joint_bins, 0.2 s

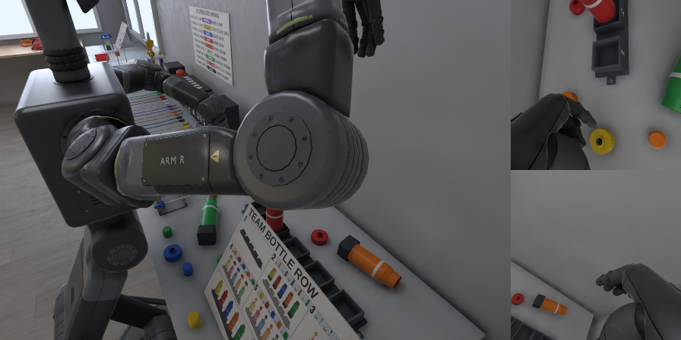R joints 120 57 -59 102 -88 115 -135, 367 -292 631, 0 0 -100, 100 0 0, 96, tips 15 -12 123, 21 106 124, 4 106 125, -13 107 122, -28 104 102. L joints 72 57 -94 119 63 -64 12, 367 214 144, -13 36 -92, -58 73 36, 44, tips 15 -6 125, 14 -87 126, 6 -44 74, -10 -40 66, -22 -39 60. Torso joints 391. Base. Camera 33 -664 732, 39 73 -56, 88 -48 -1

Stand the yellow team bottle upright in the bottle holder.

128 128 128 128 128 128 128 255 128 128 128 128 128 128 128 128 128 128 128 128 128 128 128 129 161 118 118 167 158 46 118 128 128 128 128 128 128 128 128 128 128 128 128 128 128 128 128 128 128 128
